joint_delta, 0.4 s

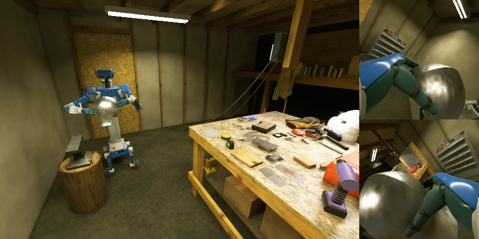R joints 57 55 -38 66 140 -44 18, 733 -174 1112, -7 99 -13, 100 7 -1, 96, tips 4 -22 117, 18 112 121, 2 111 124. L joints 53 22 -11 81 73 -45 54, 724 -7 1157, 3 -99 -12, -100 -2 -9, 96, tips 14 22 119, 21 -106 124, 4 -112 124. Torso joints 554. Base. Camera 2357 -179 1553, -82 45 -35, 48 88 0

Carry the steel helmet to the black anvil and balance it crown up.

R505497500512502505506500t511517507i503489504m502493502 L501495496502501500500500t501483506i500505502m500510502 B466412476
